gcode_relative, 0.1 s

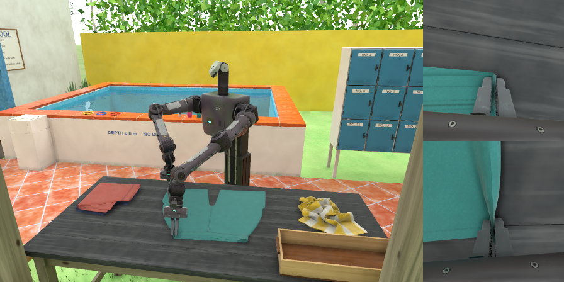R 447 -99 15, 0 0 -100, 61 -79 0, 4. L 717 264 18, 37 28 -88, 62 -79 1, 6. Base. Camera 1427 1182 898, -69 -65 -34, -68 73 -1

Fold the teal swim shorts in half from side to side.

T1 G91 G1 X0.0 Y0.0 Z0.0 A0.0 B0.0 C0.0 S6.2
T2 G91 G1 X0.2 Y0.5 Z-0.8 A0.2 B0.3 C0.0 S0.0
